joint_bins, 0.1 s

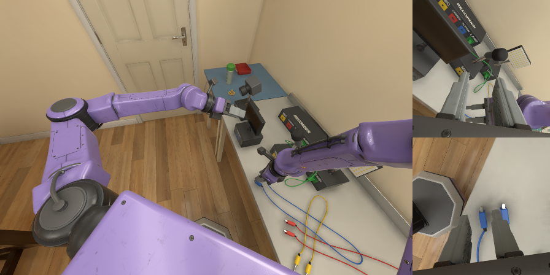R joints 133 -3 14 116 13 -12 115, 429 -112 81, 7 19 -98, 94 -34 0, 30. L joints 88 61 89 115 101 30 18, 541 65 308, 40 -80 -44, -45 -59 67, 34. Torso joints 824. Base. Camera 118 28 710, 54 22 -81, 38 -92 0

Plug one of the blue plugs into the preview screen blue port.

126 128 128 127 128 129 127 81 123 128 132 127 135 125 120 92 128 128 128 128
